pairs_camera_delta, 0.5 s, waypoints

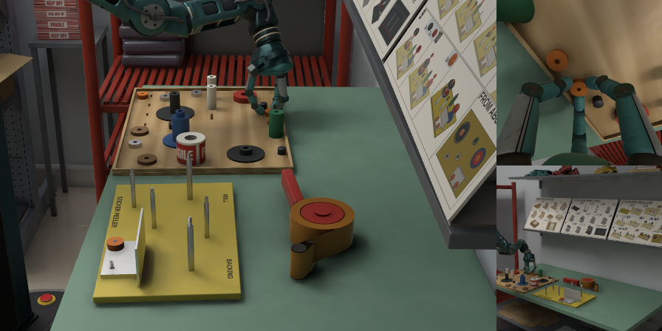R 51 -133 1772, -1 90 44, -54 -38 75, 24, tips 0 -20 153, 17 10 153, -18 11 154. Base. Camera 688, 1 -90 -44

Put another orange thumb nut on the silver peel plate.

position x=-8 y=-47 z=-19 rotation rx=+0.0 ry=-3.6 rz=-1.7 grip=-16 thumb thumb_x=+0 thumb_y=+7 thumb_z=-4 index index_x=-9 index_y=-5 index_z=-5 middle middle_x=+9 middle_y=-5 middle_z=-5 | base forward=+0 left=+0 turn_left=+0.0
